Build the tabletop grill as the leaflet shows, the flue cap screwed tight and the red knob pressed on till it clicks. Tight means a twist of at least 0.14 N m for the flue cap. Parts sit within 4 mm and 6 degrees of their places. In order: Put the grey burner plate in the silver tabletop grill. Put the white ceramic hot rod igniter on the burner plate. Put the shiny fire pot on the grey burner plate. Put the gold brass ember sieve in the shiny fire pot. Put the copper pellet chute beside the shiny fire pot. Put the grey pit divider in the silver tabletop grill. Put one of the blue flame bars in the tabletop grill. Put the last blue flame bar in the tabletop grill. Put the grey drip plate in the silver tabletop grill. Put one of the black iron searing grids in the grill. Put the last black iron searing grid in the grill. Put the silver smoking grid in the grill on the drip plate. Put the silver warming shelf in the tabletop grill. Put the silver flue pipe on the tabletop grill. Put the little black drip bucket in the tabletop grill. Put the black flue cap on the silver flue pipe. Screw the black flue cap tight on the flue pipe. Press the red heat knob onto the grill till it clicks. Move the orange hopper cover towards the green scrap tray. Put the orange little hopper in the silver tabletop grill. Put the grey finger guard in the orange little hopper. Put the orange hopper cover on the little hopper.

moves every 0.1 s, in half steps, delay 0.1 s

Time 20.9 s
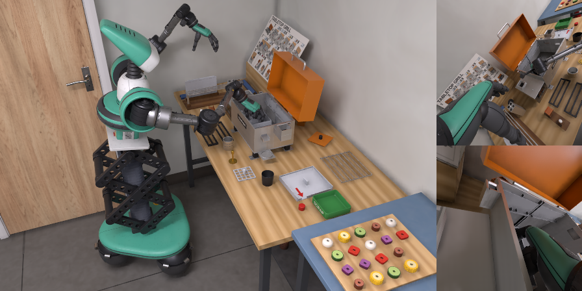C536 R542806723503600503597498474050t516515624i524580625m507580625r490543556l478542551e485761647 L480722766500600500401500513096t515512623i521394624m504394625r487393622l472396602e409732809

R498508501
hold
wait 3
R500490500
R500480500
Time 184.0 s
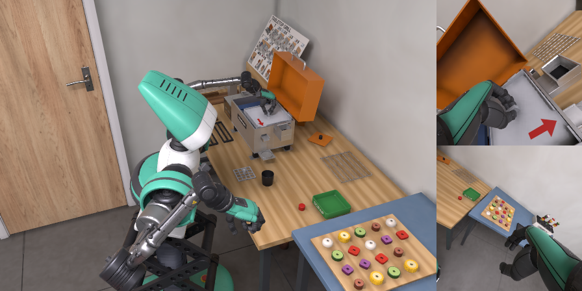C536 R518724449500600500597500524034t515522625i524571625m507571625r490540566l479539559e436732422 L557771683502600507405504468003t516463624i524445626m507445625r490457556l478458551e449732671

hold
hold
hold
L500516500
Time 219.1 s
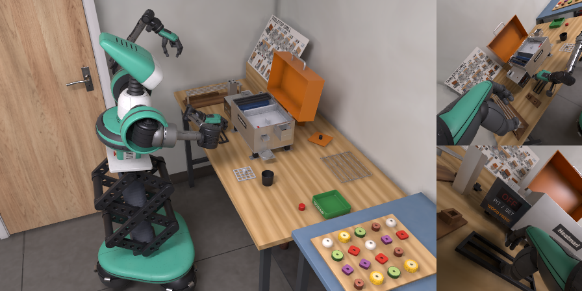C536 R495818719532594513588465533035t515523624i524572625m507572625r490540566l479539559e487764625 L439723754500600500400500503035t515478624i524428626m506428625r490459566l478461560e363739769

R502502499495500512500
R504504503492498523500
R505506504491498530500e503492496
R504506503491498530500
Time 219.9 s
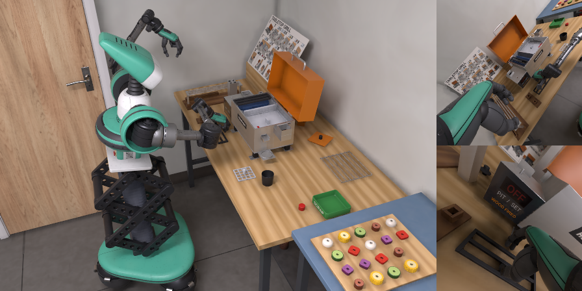C536 R495820719501600501593498536039t515519624i524572625m507572625r490540566l479539559e487764624 L439723754500600500400500503035t515478624i524428626m506428625r490459566l478461560e363739769

hold
R499504498500500500500t501504499i500499500m500498499
Rt501502499i500500501m499500500
Rt500502499
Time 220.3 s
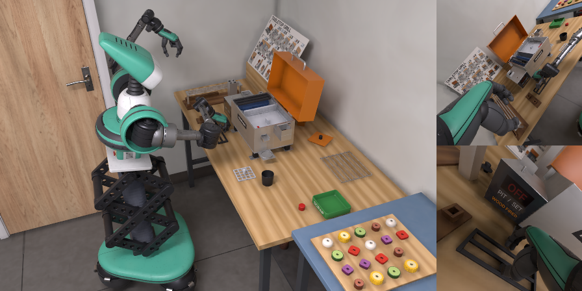C536 R495820719499600501593501536036t515521624i524571625m506571625r490540566l479539559e487764625 L438723754500600500400500503035t515478624i524428626m506428625r490459566l478461560e363739769

Ri500499500m500499500
Rt500504500i500494500m500496500
R502502499t500499500
Rm500496500
Rt500499500i500493499m500496500
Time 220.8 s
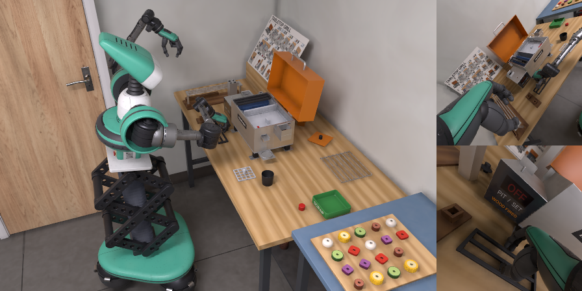C536 R495820720499600501593500536032t515521624i524568626m506568625r490540566l479539559e487764625 L439723754500600500400500503035t515478624i524428626m506428625r490459566l478461560e363739769

Ri500493499m500496500
Rm500496500
Ri499500500m500495500
Rt500503500i499499500m500499500
Rt501515498i499493498m500495498r500500498l500501499
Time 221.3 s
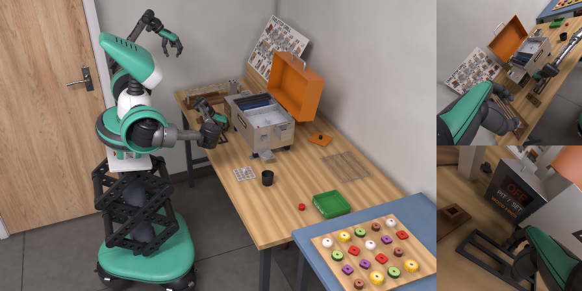C536 R495820720499600501593500536030t515519624i524564625m506564625r490540566l479539559e487764625 L439723754500600500400500503035t515478624i524428626m506428625r490459566l478461560e363739769

Rt502525494i499488497m500491496r500500497l501500497
Rt503529491i498485495m500488494
Rm499488494r500500497l501501497
Rt502529491i497484495m499486494r500500497l501501497
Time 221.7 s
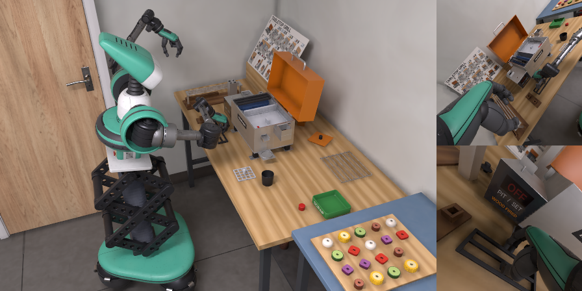C536 R495820719499600501593500536026t515523624i524564625m507563625r490540563l479539557e487764625 L439723754500600500400500503035t515478624i524428626m506428625r490459566l478461560e363739769

R500490500
R500476500r500500497l500500498
R502474499
R500482500r500501497l500500498
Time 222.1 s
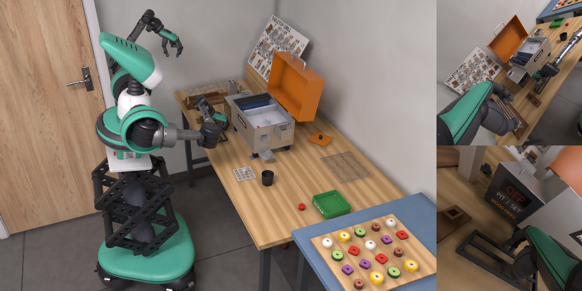C536 R495818720499600501593500536026t514522624i523563626m506563625r490540560l479540554e487763625 L439723754500600500400500503035t515478624i524428626m506428625r490459566l478461560e363739769

hold
R500496500
Rr499501499l500501499
R499478498
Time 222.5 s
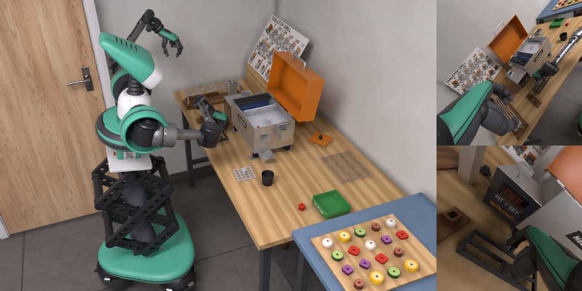C536 R495817719500600501593500536026t514522624i523563626m506563625r490541557l479540552e487763625 L439723754500600500400500503035t515478624i524428626m506428625r490459566l478461560e363739769

R499454498e509478500
R500422500r500501499l500501499e513462502
R500398500e514454504
R498382501e510450506
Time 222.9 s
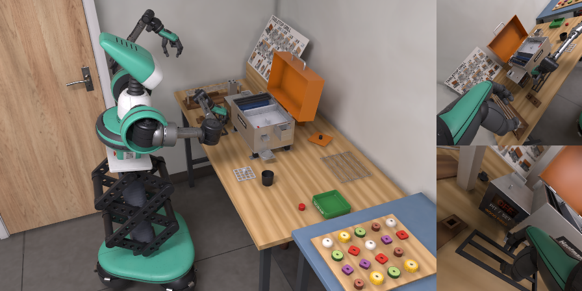C536 R495806719500600501593500536026t514522624i523563626m506563625r490542556l478541551e489759624 L439723754500600500400500503035t515478624i524428626m506428625r490459566l478461560e363739769

R497380499e508450507
R497380499e505446509
R499384498e504438507
R500398500e502430504
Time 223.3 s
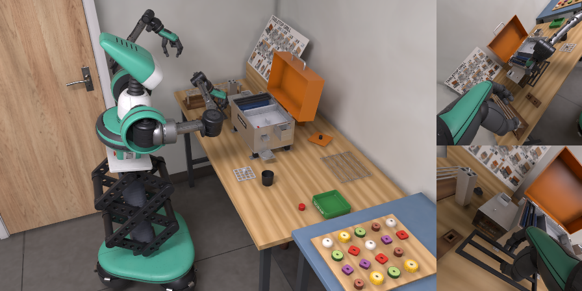C536 R495778719500600501593500536026t514522624i523563626m506563625r490542556l478542551e491745626 L439722754500600500400500503035t515478624i524428626m506428625r490459566l478461560e363739769

R497424499e501436502
R497456499e500458500
Re500484500
hold
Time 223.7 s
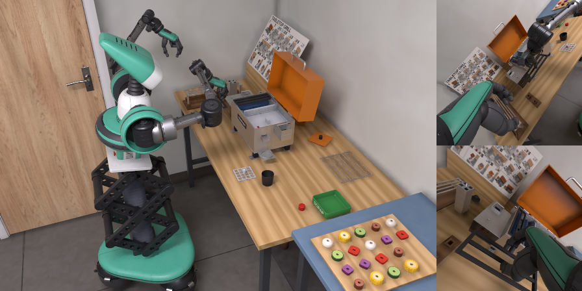C536 R495768719500600500593500536026t514522624i523563626m506563625r490542556l478542551e491736627 L439723754500600500400500503035t515478624i524428626m506428625r490459566l478461560e363739769

hold
hold
B501497505
B502490515
B504481529
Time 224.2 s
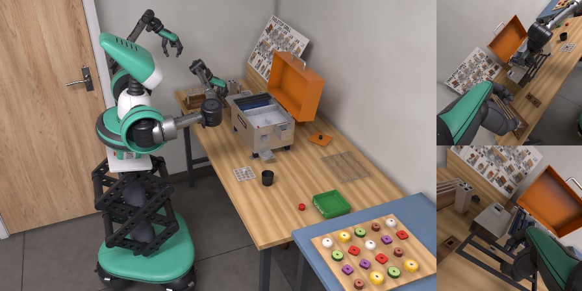C536 R495768719500600500593500536026t514522624i523563626m506563625r490542556l478542551e491736627 L438723754500600500400500503035t515478624i524428626m506428625r490459566l478461560e363739768

R502496495 B506473541
B508466552
B510460562
B512455570
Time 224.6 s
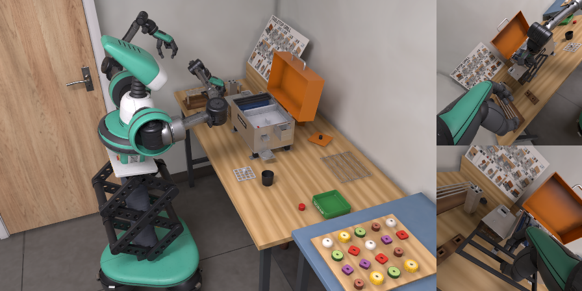C536 R491768721500600500587500548026t514522624i523563626m506563625r490542556l478542551e501736630 L430723748500600500401500490035t515478624i524428626m506428625r490459566l478461560e352739749

R502498499 B513451576
B514449579
B514449580
B513451578
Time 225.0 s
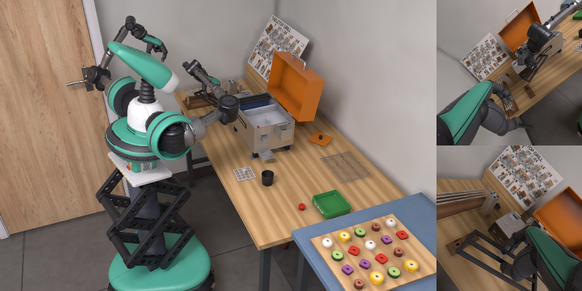C536 R485768723500600500577500564026t514522624i523563626m506563625r490542556l478542551e511736634 L420723738500600500404500471035t515478624i524428626m506428625r490459566l478461560e344739727

B512453574
B511457567
B510462558
B508469548
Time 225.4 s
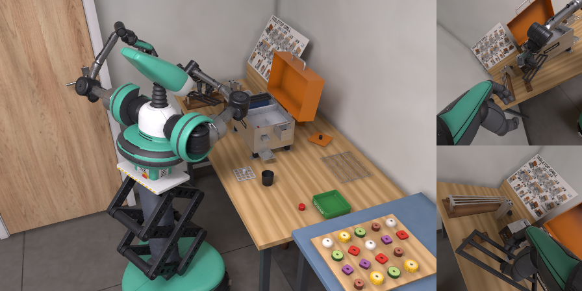C536 R477768724500600500561500579026t514522624i523563626m506563625r490542556l478542551e521736643 L411723725500600500413500451035t515478624i524428626m506428625r490459566l478461560e338739698

B505476537
B503485524
hold
hold
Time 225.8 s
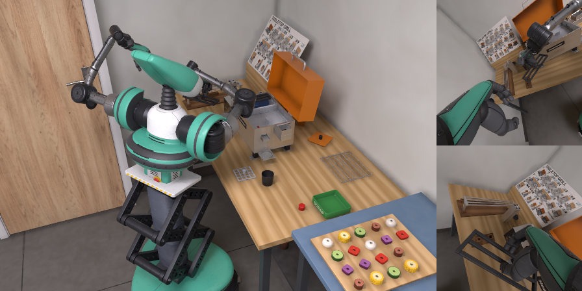C536 R474768724500600500552500586026t514522624i523563626m506563625r490542556l478542551e527736648 L407722717500600500419500441035t515478624i524428626m506428625r490459566l478461560e338739682

hold
R508486498 B500500500
R522474495500496500500
R548472493503484501500
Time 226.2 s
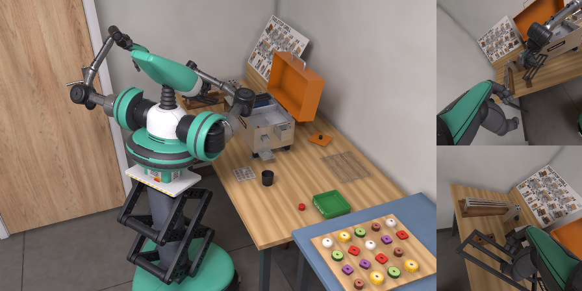C536 R473768724500600500552500586026t514522624i523563626m506563625r490542556l478542551e527735648 L407723717500600500419500441035t515478624i524428626m506428625r490459566l478461560e338739682

R569478493505472502500
R587486493507466501500
R593492492507466501500
R596494490507466501500e574516430
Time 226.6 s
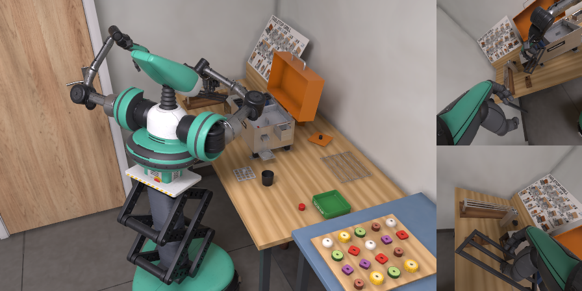C536 R486764723499600503536497593026t514522624i523563626m506563625r490542556l478542551e539737640 L407723717500600500419500441035t515478624i524428626m506428625r490459566l478461560e338739682

R596496490507464501500e566516427
R596496490508464498500e557518427
R596498490506464499500e546520433
R596498490507464501500e539520437
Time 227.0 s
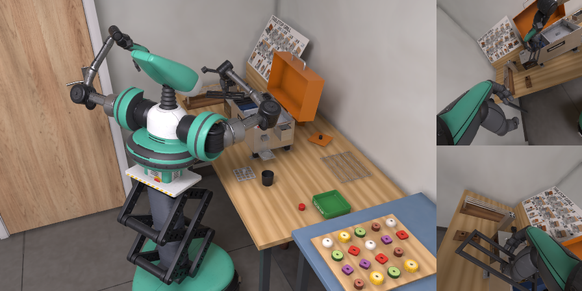C536 R506763722498600508512492599026t514522624i523563626m506563625r490542556l478542551e553741626 L407723717500600500419500441035t515478624i524428626m506428625r490459566l478461560e338739682

R597498492507466501500e531516443
R595500491507466501500
R590500491507464501500
R584508492506466499500
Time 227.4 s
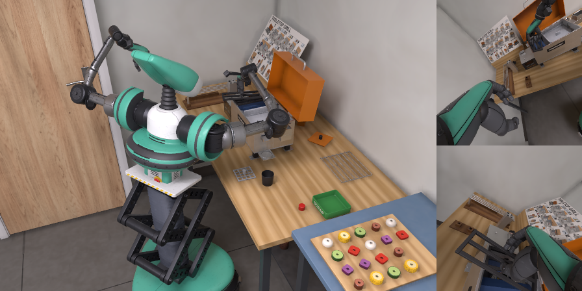C536 R529764720494599513484486598026t514522624i523563626m506563625r490542556l478542551e560745612 L407723717500600500419500441035t515478624i524428626m506428625r490459566l478461560e338739682

R573514493506470499500
R552522495504480500500
R528522497
R510514497
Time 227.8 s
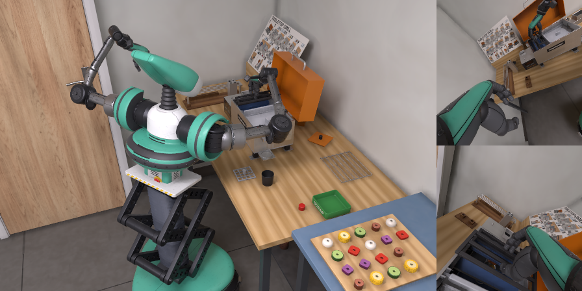C536 R541767720492598515467483593026t514522624i523563626m506563625r490542556l478542551e561748610 L407723717500600500419500441035t515478624i524428626m506428625r490459566l478461560e338739682

hold
hold
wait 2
Rt504530490i499486495m499487495r500501500
hold
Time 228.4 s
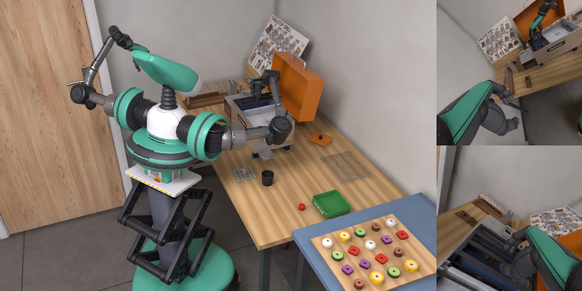C536 R543769719492598515467483593026t514522624i523563626m506563625r490542556l478542551e561749610 L407723717500600500419500441035t515478624i524428626m506428625r490459566l478461560e338739682

hold
R499500498497500499500
R500504496
R499508494496498497500
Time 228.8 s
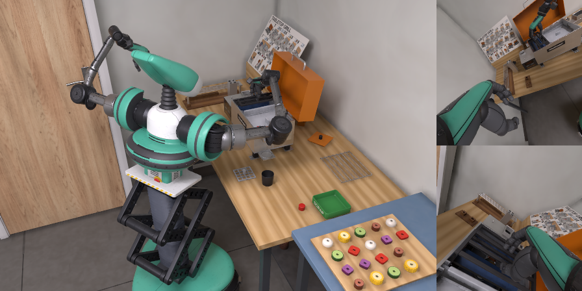C536 R543769719492599515466484593026t514523624i524563626m506563625r490543556l478542551e561749610 L407723717500600500419500441035t515478624i524428626m506428625r490459566l478461560e338739682

R500512491496498497500
R498512492
R500514496497500499500
R499512498
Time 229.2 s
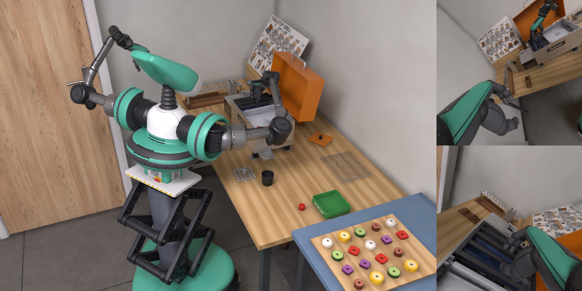C536 R543772718493599513466485593026t514523624i524563626m506563625r490543556l478542551e561750609 L407723717500600500419500441035t515478624i524428626m506428625r490459566l478461560e338739682

R499512498
R499510498
R500508500
hold
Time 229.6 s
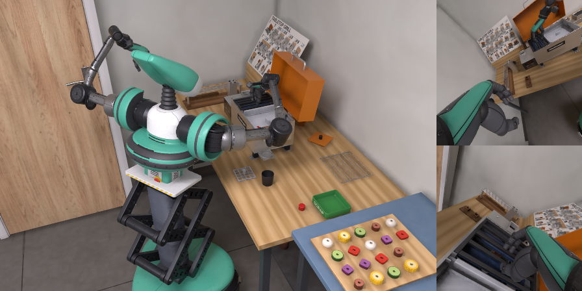C536 R543775718493599512465486593026t514523624i524563626m506563625r490543556l478542551e561751609 L407723717500600500419500441035t515478624i524428626m506428625r490459566l478461560e338739682

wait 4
R499500498t502515497i499493498m500493498
Rt500499500i500499500m500499500
Ri500501500m500501500
Rt500499500i500502500m500502500
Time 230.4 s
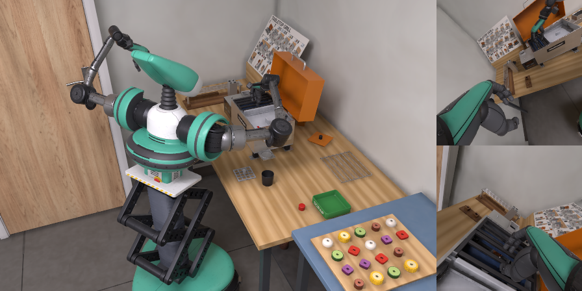C536 R543775718493599512465486593028t515520625i524563626m506564626r490543556l478542551e561751608 L407723717500600500419500441035t515478624i524428626m506428625r490459566l478461560e338739682

R498500501t500499500i500503500m500503500
Rt500498500i500504500m500503500
Rt500497500i500508500m500508500r500499502l500499503
Rt500499500i500506500m500509500r500498506
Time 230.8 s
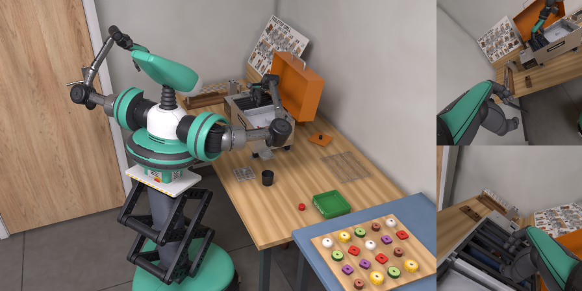C536 R543775718493599512465486593034t514519625i524568626m506567625r490543557l478541551e561751609 L407723717500600500419500441035t515478624i524428626m506428625r490459566l478461560e338739682

Rt501501500m500509500r500499505l501498506
Rt501503500i499501500m500502500r500499503l500499503
R500494500t501503500m500499500r500500502
R499484498r500500502l500500502
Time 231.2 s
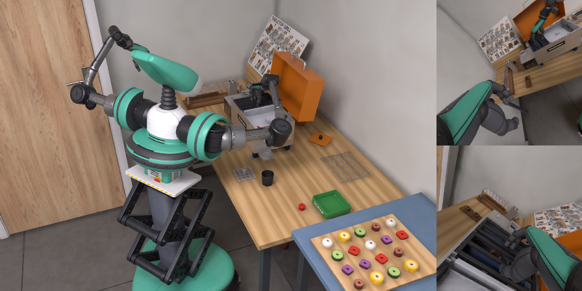C536 R543775718493599512465486593038t515520625i524572626m506574625r490541562l478540556e561751609 L407723717500600500419500441035t515478624i524428626m506428625r490459566l478461560e338739682

R499468498t500502500m500498500r500500502
R499454498r500500502
R499456498r500500502l501500502
R500474500
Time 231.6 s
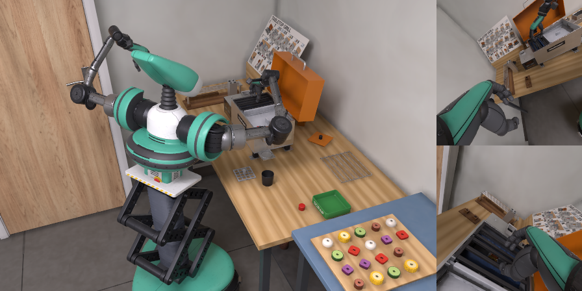C536 R542767718493599512465486593035t515522625i523572626m506572625r490541564l478540558e561748610 L407723717500600500419500441035t515478624i524428626m506428625r490459566l478461560e338739682

Rr500499501
Rr500499501
hold
hold
R503486489t500498500i500502500m500503500e505490488
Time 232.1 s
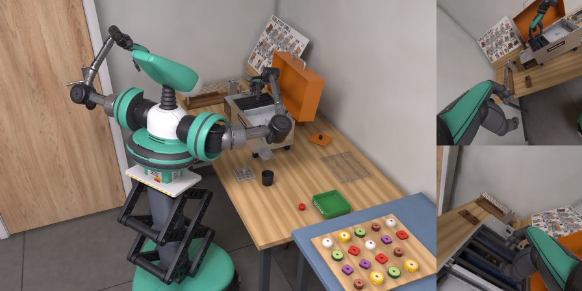C536 R543766718493599512465486593035t515522625i523572626m506572625r490540566l479540559e561748610 L407723717500600500419500441035t515478624i524428626m506428625r490459566l478461560e338739682

R509476475500504500500t500492500i500508500m500508500
R519474447500512500500t500487500i500513500m500513500
R526482421498518501500t500483500i500516500m500516500
R534488401498524501500t500488500
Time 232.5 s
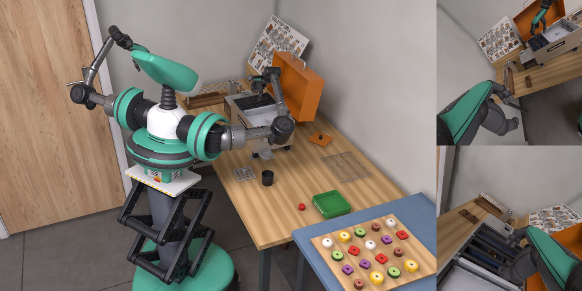C536 R546762708494599513472486595060t515510625i523585626m506584626r490540566l479540559e564746600 L407723717500600500419500442035t515478624i524428626m506428625r490459566l478461560e338739682

R536496393497524499500
R537498390497524499500
R537500390496524500500
R538500392496524500500
